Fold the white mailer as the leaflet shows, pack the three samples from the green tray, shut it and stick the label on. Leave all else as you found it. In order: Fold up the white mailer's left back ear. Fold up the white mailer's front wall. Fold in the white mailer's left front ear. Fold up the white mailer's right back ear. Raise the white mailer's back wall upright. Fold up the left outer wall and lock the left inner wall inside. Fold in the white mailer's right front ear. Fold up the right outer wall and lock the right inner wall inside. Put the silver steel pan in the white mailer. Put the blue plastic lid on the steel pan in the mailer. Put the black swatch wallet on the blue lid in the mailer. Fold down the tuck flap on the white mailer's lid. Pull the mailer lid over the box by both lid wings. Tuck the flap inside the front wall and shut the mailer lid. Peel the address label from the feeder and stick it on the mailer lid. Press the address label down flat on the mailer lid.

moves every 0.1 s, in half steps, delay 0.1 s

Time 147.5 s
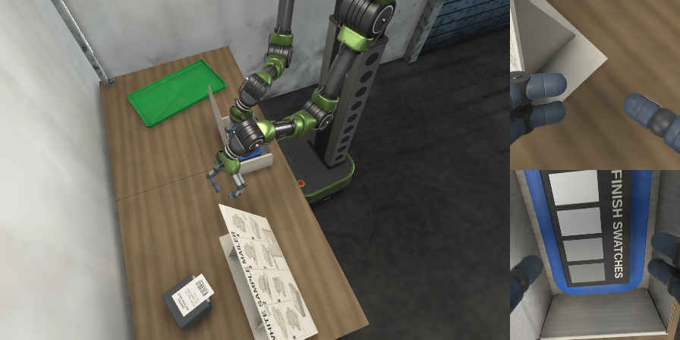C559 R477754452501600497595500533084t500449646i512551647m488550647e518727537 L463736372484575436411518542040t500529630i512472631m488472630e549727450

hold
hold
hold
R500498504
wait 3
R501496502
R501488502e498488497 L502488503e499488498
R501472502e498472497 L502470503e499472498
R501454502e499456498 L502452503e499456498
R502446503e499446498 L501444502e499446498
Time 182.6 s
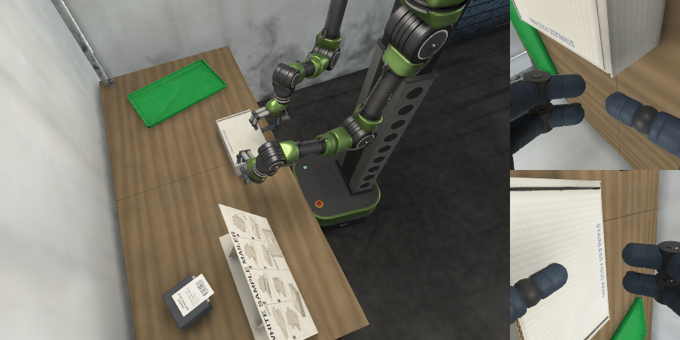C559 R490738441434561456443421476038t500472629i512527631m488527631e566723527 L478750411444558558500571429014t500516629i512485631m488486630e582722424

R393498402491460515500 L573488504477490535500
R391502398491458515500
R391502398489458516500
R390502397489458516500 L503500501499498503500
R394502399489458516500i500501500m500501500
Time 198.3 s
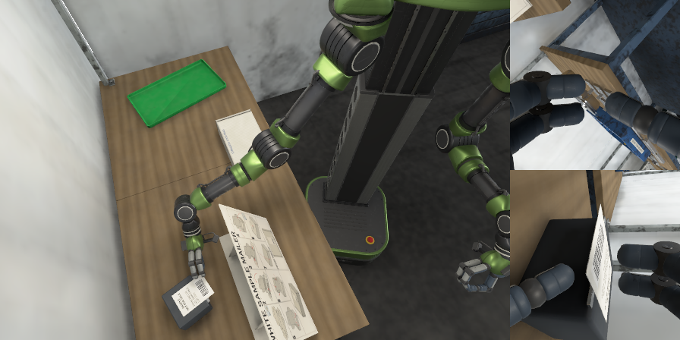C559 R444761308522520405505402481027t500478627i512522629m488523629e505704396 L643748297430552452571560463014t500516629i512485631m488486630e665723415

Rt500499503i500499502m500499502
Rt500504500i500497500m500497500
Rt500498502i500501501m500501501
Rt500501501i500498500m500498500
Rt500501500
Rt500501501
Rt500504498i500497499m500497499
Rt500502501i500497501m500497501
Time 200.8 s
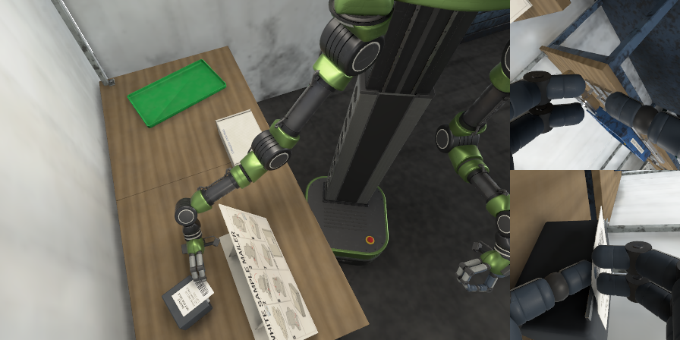C559 R445761306522519404504402481000t500492630i512506631m488507631e505703395 L643748297430552452571560463014t500516629i512485631m488486630e665723415

Rt500517485i500487490m500487490
Rt500515486
R502498503t500515488i500487492m500485491
R501488506
R501472506
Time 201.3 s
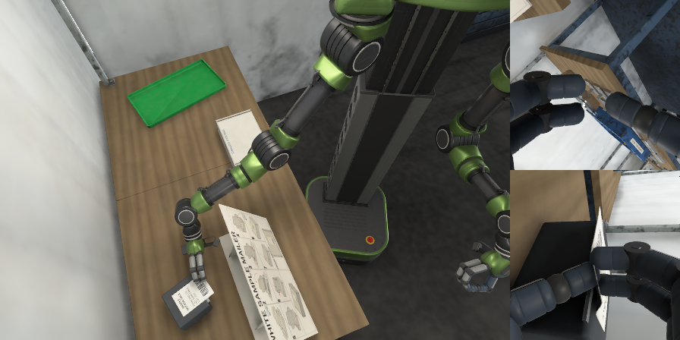C559 R445761305522519404505402481000t500495627i512505629m488507630e505703395 L643748297430552452571560463014t500516629i512485631m488486630e665723415

R497454507
R494434509
R486416509
R480404510
R474392514511500503500
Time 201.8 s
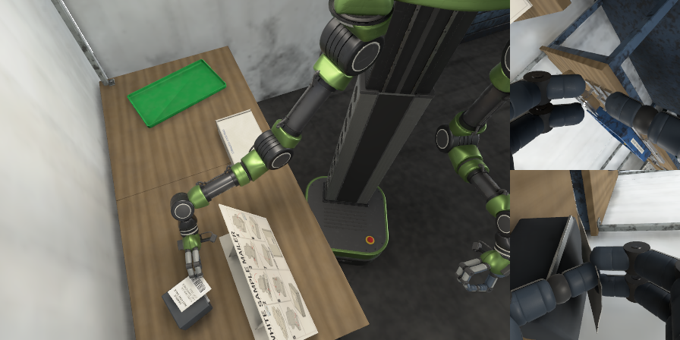C559 R443750307522520404504402481000t500495627i512505630m488506630e507705396 L643748297430552452571560463014t500516629i512485631m488486630e665723415

R471390518522500505500
R477414517522500505500
R489448512t500514490
hold
R502492503503500501500
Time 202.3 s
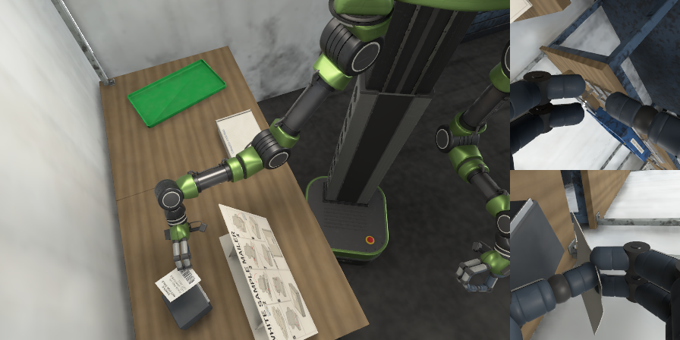C559 R438734309521530407507405471000t500495627i512505630m488506630e504704396 L643748297430552452571560463014t500516629i512485631m488486630e665723415

hold
hold
R489496528
R476494553
R467494575
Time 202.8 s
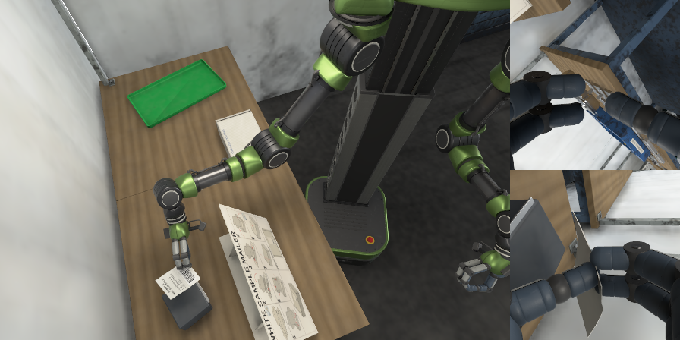C559 R438734311521531407507405470000t500495627i512505630m488506630e504704396 L643748297430552452571560463014t500516629i512485631m488486630e665723415

R462494586
R462494597
R463494611
R465494626
R470494640500502500500
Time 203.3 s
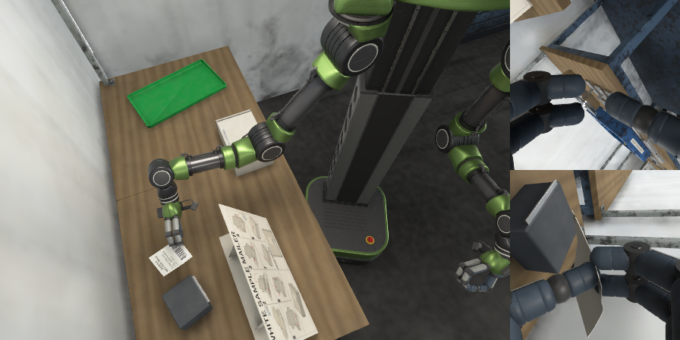C559 R430733329521531407507405470000t500495627i512505630m488506630e501703403 L643748297430552452571560463014t500516629i512485631m488486630e665723415

R482494648500510500500t500513491i500487491m500485490
R498496650500518500500
R513496652500528500500
R525496652500534500500
R532496652498538501500
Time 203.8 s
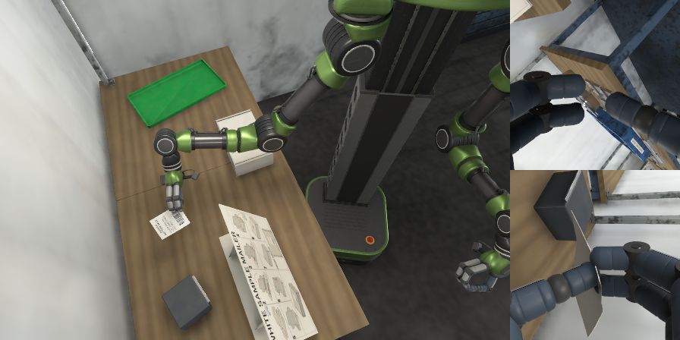C559 R427733358511531406503405469000t500495627i512505630m488506630e505708415 L643748297430552452571560463014t500516629i512485631m488486630e665723415

R534496651498540501500
R534498651500540500500
R534498651500540500500
R534498651500540500500
R532496645500538500500
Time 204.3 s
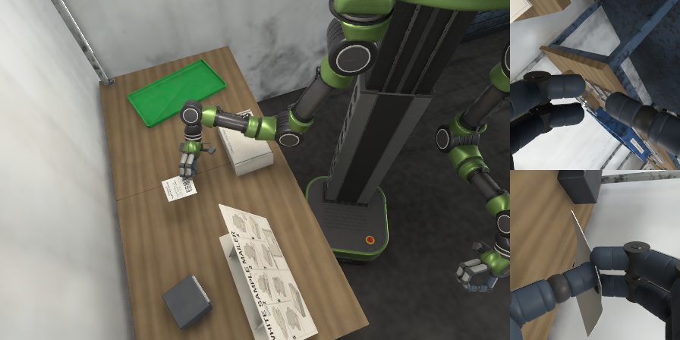C559 R432733388485531406495405469000t500495627i512505630m488506630e521717426 L643748297430552452571560463014t500516629i512485631m488486630e665723415

R524496606500528500500
R517498560
R508498524
hold
hold
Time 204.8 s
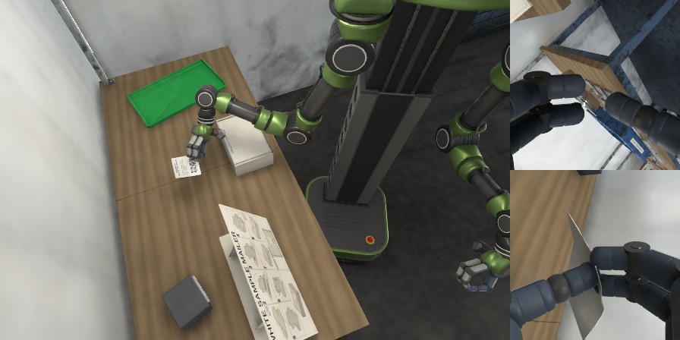C559 R435732404471531410491405470000t500495627i512505630m488506630e530720429 L643748297430552452571560463014t500516629i512485631m488486630e665723415

hold
R503498501
R503498498
R504498495 B499499499
R505498490 B499499497
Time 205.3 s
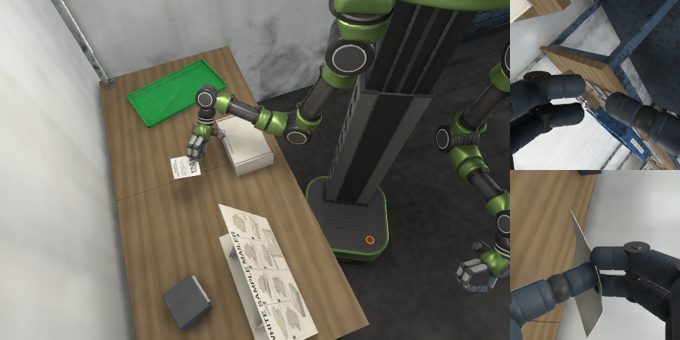C559 R435732404471531410491405470000t500495627i512505630m488506630e530720429 L643748297430552452571560463014t500516629i512485631m488486630e665723415

R506498487500498500500t500513492m500485489 B498498496
R507498481 B498498495
R508498476498496501500 B497497494
R511498472 B497497493
R514498465498496501500 B496497493
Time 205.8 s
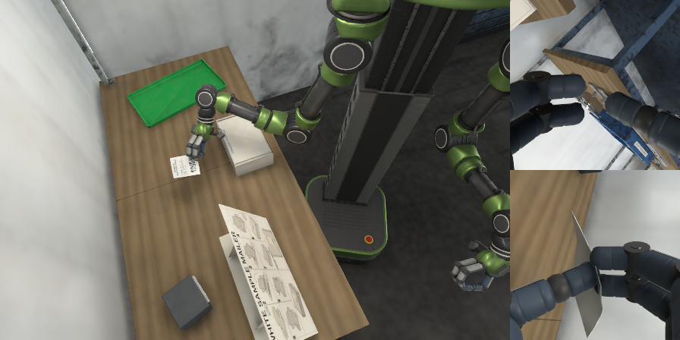C559 R434732405470531410491405471000t500495627i512505630m488506630e530720431 L640748298429552453570560462014t500516629i512485631m488486630e663723415

R515498460500496500500 B496496492
R517498456500494500500 B495496490
R517500452500494500500 B495495489
R519500448500494500500 B494495488
R520498442500494500500 B494494487
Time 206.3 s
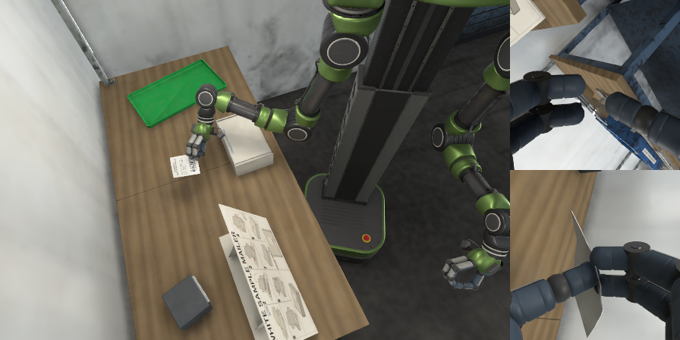C559 R434732406470531410491405471000t500495627i512505630m488506630e531721434 L633748299427552455569560459014t500516629i512485631m488486630e661723416

R522498437500492500500 B493494486
R524498433500492500500 B493494486
R526498429498492501500 B492494485
R529498425498492501500 B492493484
R528498421498490501500 B492492483
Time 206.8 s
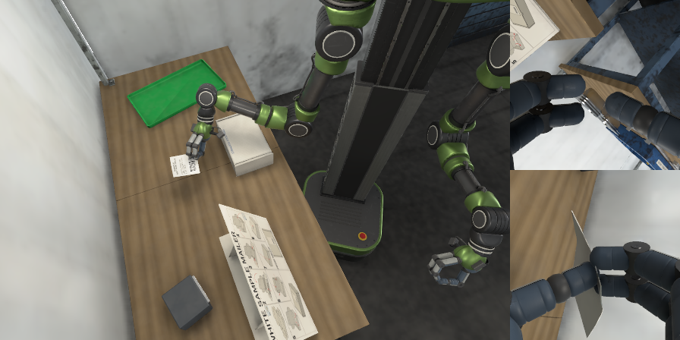C559 R434732406470531410490405471000t500495627i512505630m488506630e531722440 L623749303425552459566560456014t500516629i512485631m488486630e658723418

R528498416499490498500 B492492482
R528498414499488498500 B491492481
R531498410500490500500 B490492480
R534498408500488500500 B490491480
R535498405500488500500 B490491480
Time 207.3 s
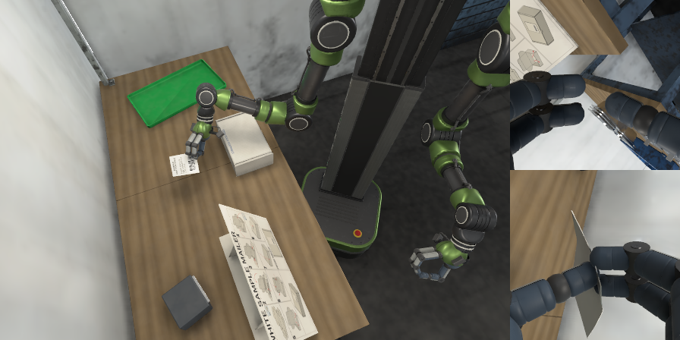C559 R434732407470531410490405471000t500495627i512505630m488506630e531723448 L610749308423553465563560451014t500516629i512485631m488486630e653723421

R534498401500488500500 B490491479
R536498395498488501500 B489491478
R537498394498488501500 B489490478
R539498393498488501500 B489490477
R538498391500488500500 B489490477
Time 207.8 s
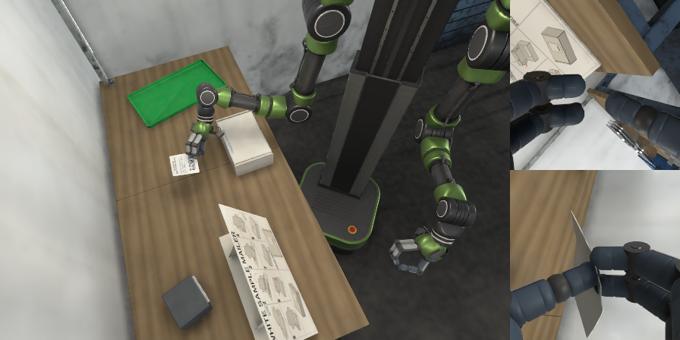C559 R433732407469531410490405471000t500495627i512505630m488506630e531723458 L596749315420552471559560446014t500516629i512485631m488486630e648723424

R539498388500486500500 B488490476
R539498386500486500500 B488490476
R541498385500486500500 B488490476
R540498383500486500500t500513493i500486491m500485488 B488489476
R542498382500486500500 B488489475
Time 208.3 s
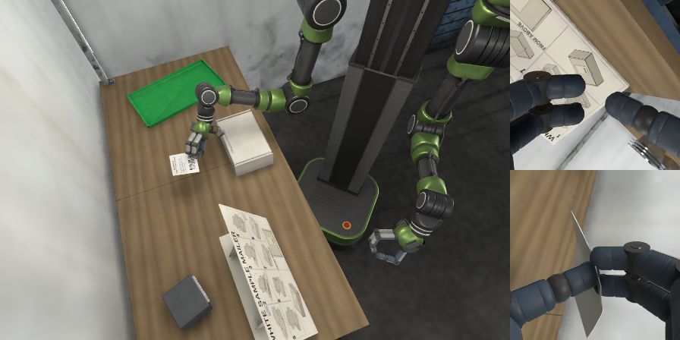C559 R433732408469531410490405471000t500495627i512505630m488506630e530723469 L581748325418552479554560441014t500516629i512485631m488486630e642723428

R542498382498486501500 B488489475
R540498380498486501500 B488489475
R542498379500486500500 B488489475
R542498379500486500500 B487489474
R544498378500486500500 B487489474
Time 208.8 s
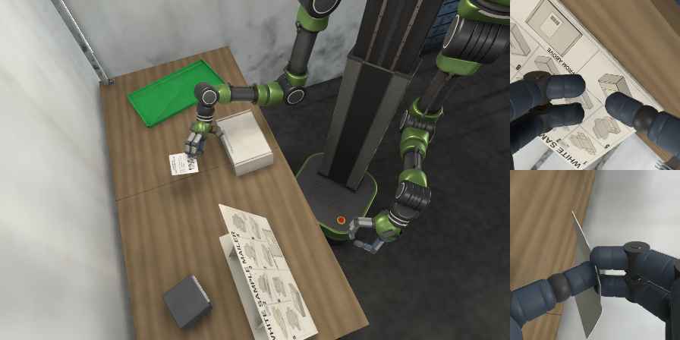C559 R433732408469531410490405471000t500494628i512505630m488506630e527722481 L566748336416552486548560436014t500516629i512485631m488486630e637723433

R542496379498486501500 B488489475
R542496379500486500500 B488490475
R542498379500486500500 B488490475
R540498380500486500500 B488489475
R542498382500486500500 B488489476
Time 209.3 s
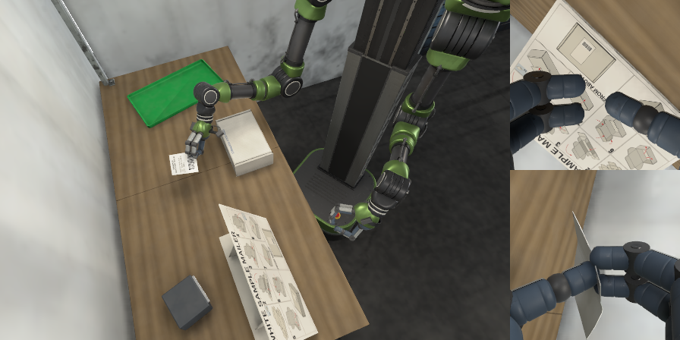C559 R433732408469531410490405471000t500494628i512505630m488506630e523721490 L552749348415552495542560432014t500516629i512485631m488486630e632723438

R540498383500486500500 B488489476
R541498385500486500500 B488490476
R541498385498486501500 B488490476
R540498387500486500500 B488490476
R539498388500488500500 B489490477
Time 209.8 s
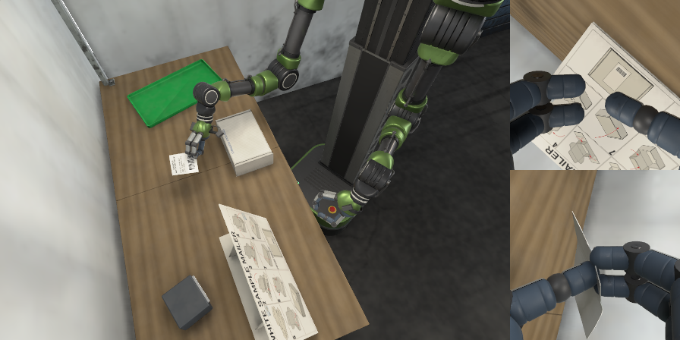C559 R433732408469531410490405471000t500494628i512505630m488506630e519719498 L540748362415552502535560428014t500516629i512485631m488486630e628723444

R536498392500488500500 B489490478
R536498395500488500500i500486489 B490491478
R537496397500488500500 B490491479
R536498399500488500500 B490491479
R533498402500488500500 B490491480
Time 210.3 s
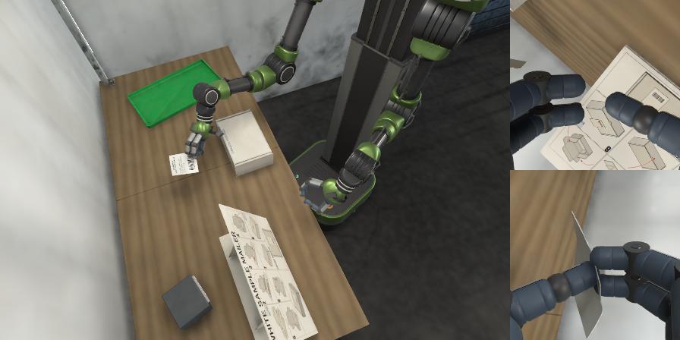C559 R433732407469531410490405471000t500494628i512505630m488506630e516716503 L530749375415552509529560426014t500516629i512485631m488486630e624723450

R531498407500490500500 B491492481
R531498410500490500500 B491492482
R532498412500490500500 B491492482
R530498415500490500500 B491492483
R528498421500490500500 B492493483
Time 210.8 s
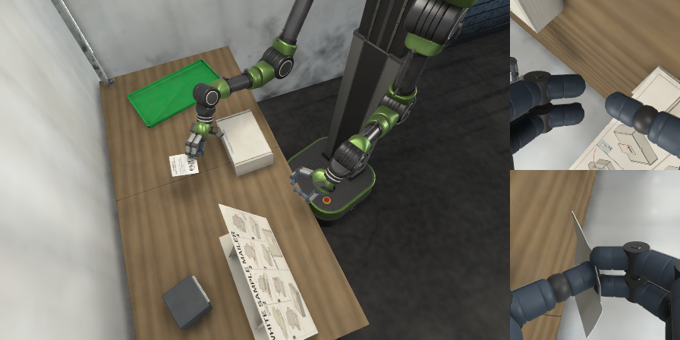C559 R433732407469531410490405471000t500494628i512505630m488506629e514712507 L523749386416552515524560424014t500516629i512485631m488486630e622723455

R526496425500492500500 B493493484
R526498429500492500500 B493494485
R523498431500492500500 B493494487
R522498437500492500500 B494495487
R520498442500492500500 B494495488
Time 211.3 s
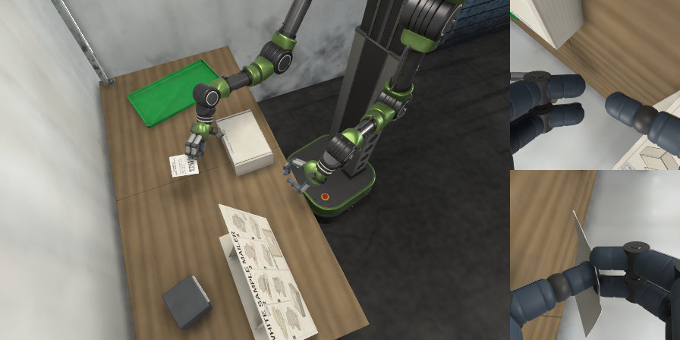C559 R433732406470531410490405471000t500494628i512505630m488506629e513707509 L517749396417552520519560423014t500516629i512485631m488486630e620723459

R518498446 B495495489
R517498452500494500500 B495495490
R516496457 B496496491
R514498463500496500500 B496497492
R514498465500496500500 B497497493
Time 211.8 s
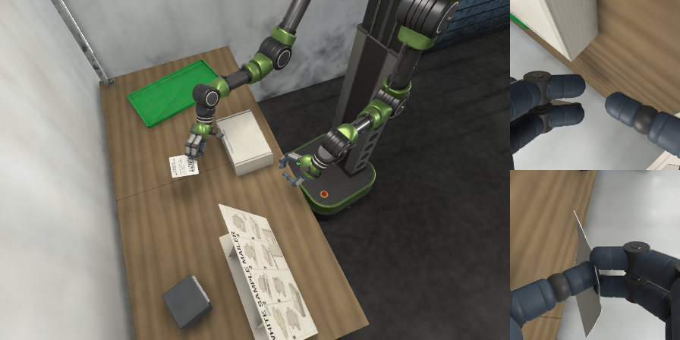C559 R433732406470531410490405471000t500494628i512505630m488506629e512703510 L514748403418552523516560422014t500516629i512485631m488486630e619723462

R512498471500496500500 B497497494
R510498475m500486490 B498498496
R507498481 B498499497
R506498487500498500500 B499499497
R506500491
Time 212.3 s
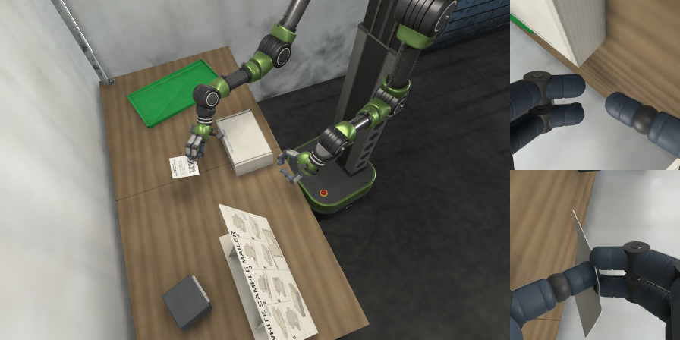C559 R434732405470531410490405471000t500494628i512505630m488506629e512700510 L512749406419552525515560422014t500516629i512485631m488486630e619723463

hold
hold
hold
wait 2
R505498508499500498500
R528500537492498491500
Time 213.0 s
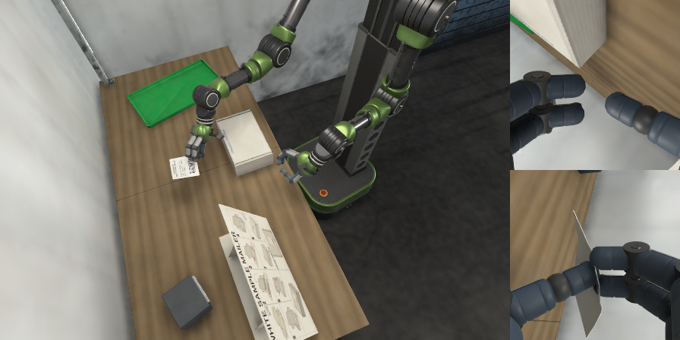C559 R434732404470531410490405470000t500494628i512505630m488506629e511700509 L512749406419552525515560422014t500516629i512485631m488486630e618723463

R555502572485496483500
R575506601478496476500
R586504614474494474500 L497498507498504501500i500501499
R591504618473494472500 L469496522488528503500t500498499i500502499m500501500
R591504618473494472500 L435494539478554507500t500498500
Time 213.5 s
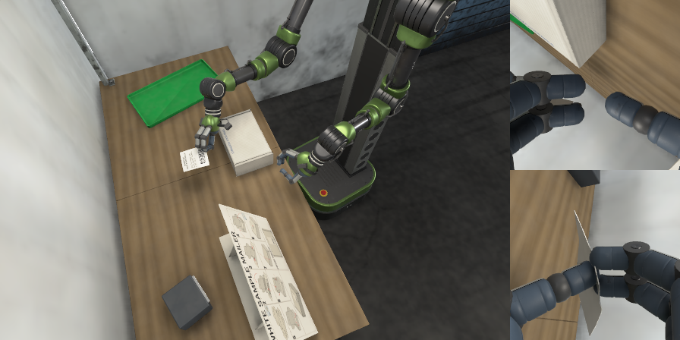C559 R444733417475526407480404479000t500494628i512505630m488506629e520710521 L512749406419552525514560421014t500516629i512485631m488486630e618723463

R591506618473494472500 L407492551469576507500t500497499i500502499m500502499
R589506616473494472500 L393492560468586509500t500499500i500501500m500501500
R589506616472492470500 L390492562466590510500t500498499i500502499m500502499
R589504616472492470500 L391492564464590511500t500499501i500501501m500501501
R591504618473494472500t500514491m500486491 L393490563464590511500t500498499i500501499m500501499
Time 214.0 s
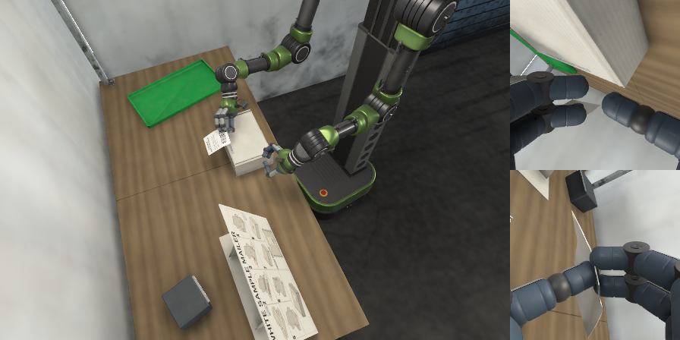C559 R461734440482513403462408495000t500494628i512505630m488506629e537721540 L496748416434556551473545415009t500513629i512487630m488487630e606724453

R586504611474494474500 L393490563464590511500t500500501i500501501m500501501
R564502580481496481500 L391490564464590511500t500498499i500502499m500502499
R538500545 L396490560467586511500t500501501i500499501m500499501
L424492545475562509500t500500501i500500501m500500501
Li500500501m500500501
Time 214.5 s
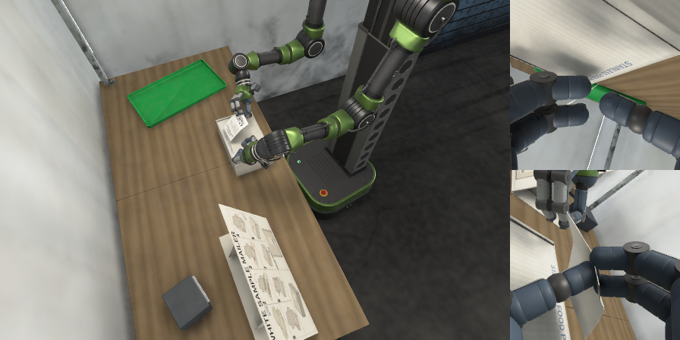C559 R476735459486501401448415506000t500494628i512505630m488506629e552724551 L475747429468567567424523440006t500512629i512489630m488489630e582718442

hold
R504498502 L499496503498504501500
hold
hold
hold
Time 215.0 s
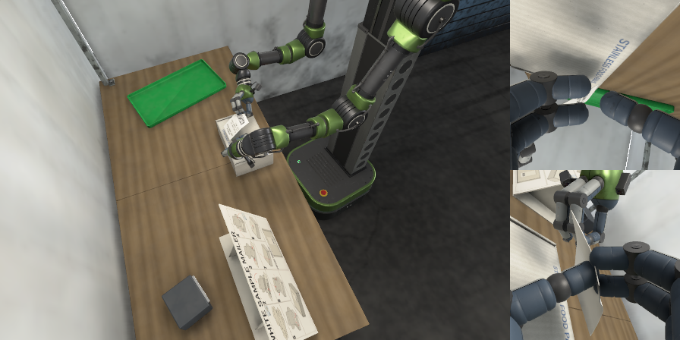C559 R476735460487500401447415507000t500494628i512505630m488506629e553724551 L469746432477571567415518451007t500512630i512489631m488489631e575715440

hold
R501500502 L502500499
R499500503 L502500499
hold
R501500502
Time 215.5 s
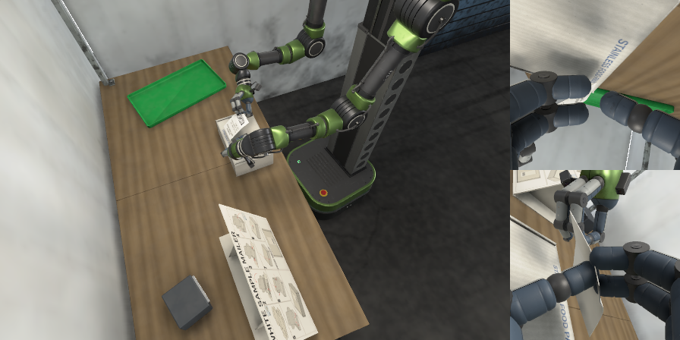C559 R476735460487501401447415507000t500494628i512505630m488506629e553724551 L469746432477571567415518451007t500512630i512489631m488489631e575715440

hold
hold
R499512503501500490500
R497526507502500480500
R499536510503500475500
R505540511506500475500 L500500507
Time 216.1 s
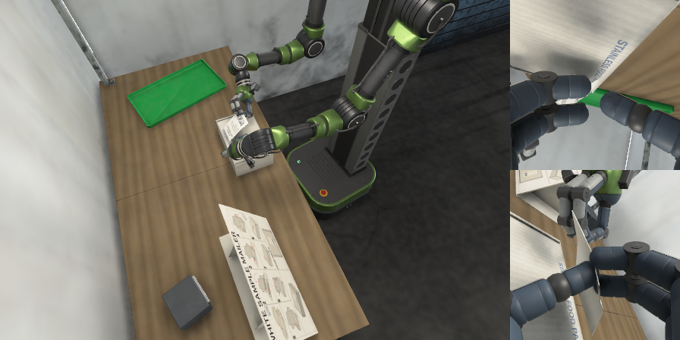C559 R475738460487502401442419506000t500494628i512505630m488506629e552724551 L469746432477571567415518451007t500512630i512489631m488489631e575715440

R512542511507500477500 L488508541
R518542510508500479500 L474518583
R522542509506500480500 L464524612500498500500
R522538509507500481500 L461528622
R519528507 L468530600
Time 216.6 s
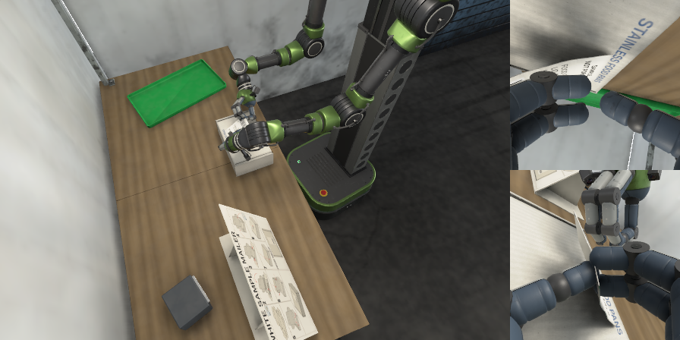C559 R478746462487508401430428503000t500494628i512505630m488506629e552724551 L465749443477571567415519451007t500512630i512489631m488489631e574715443

R511514503503500493500 L480532569498498501500
L490532537
L496534517
L500534504
R503500501501500497500 L501532502
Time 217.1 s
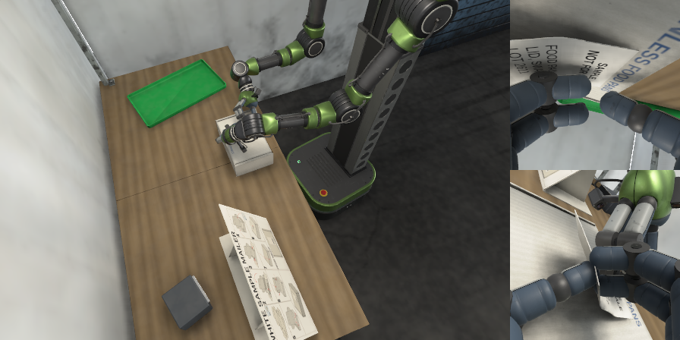C559 R479749463488510401427431502000t500494628i512505630m488506629e553724551 L461756455476571566415518450007t500512630i512489631m488489631e573715448

R501504502504500491500 L503524501
R501510502507500484500 L504520500500500500500
R500514500508500479500
R499514498508500476500
R497512499507500481500 Li500500503
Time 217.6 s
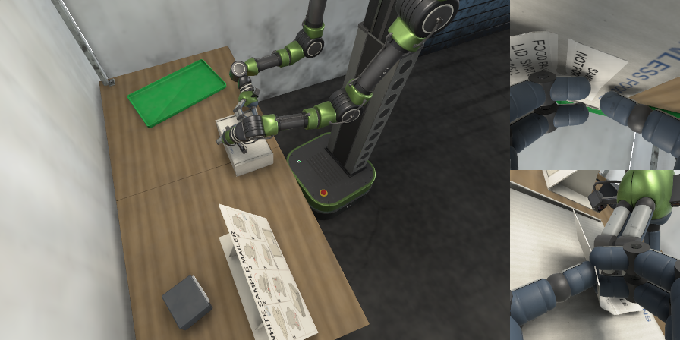C559 R480751463489514402422438500000t500494629i512505630m488505630e551724551 L461758455475571566415518450007t500512630i512489628m488489631e573715448

Rt500511493i500489493m500490494
R494502499t500504498i500496498m500496498 Li500500504
R493498497t500499500i500501500m500501500
R492496498t500498500i500502500m500502500 Li500500505
R492494498t500500499i500499499m500501500
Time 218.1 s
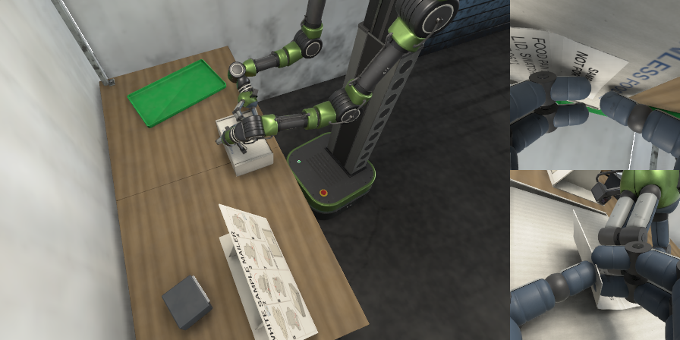C559 R479752463490518402418443498000t500493629i512507631m488506630e549723550 L461758455475571566416518449007t500512630i512489629m488489631e573715448

R494494499t500499500i500500499m500501500
R494494499t500494500i500505499m500506500 Li500500505
Rt500489500i500510499m500509500
R500498500t500493501i500505500m500504501 Li500499506
R509500504t500490501i500506501m500506501
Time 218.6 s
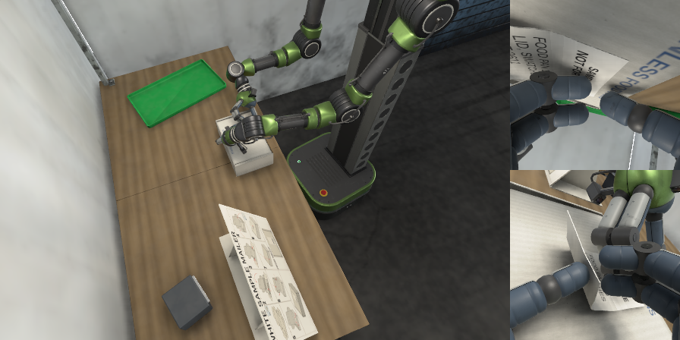C559 R477751463490518402418443498010t500486628i512513630m488513630e548723549 L461758455475571566416518449006t500512630i512489630m488489631e573715447

R519500504t500491501i500504501m500505501
R526500507t500491501m500505500
R529500508t500492501i500503500m500504500
R535498511i500502500
R540498515t500495500i500503500m500503500
